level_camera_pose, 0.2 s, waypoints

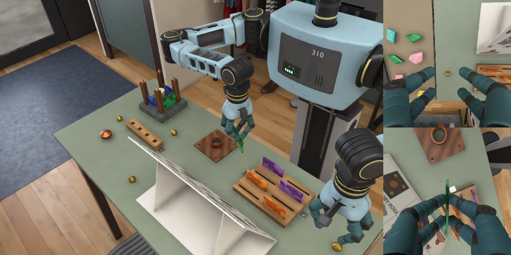R 74 711 738, 0 100 -2, 95 1 31, 0, tips 19 -7 130, 19 8 131, -19 7 130, -19 -8 130. L 241 644 369, 0 100 0, -67 0 74, 34, tips 19 25 131, 19 -25 131, -19 -25 131, -19 25 131. Base. Camera 895, -6 67 74, 100 10 0
R519678435500600498595501531000t500500500i500500500m500500500r500500500 L560661342500600500433500574034t500500500i500500500m500500500r500500500 B500500500

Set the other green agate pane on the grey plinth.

R505674452500600500599500513000t500516492i500476486m500476486r500522487 Lr500501500
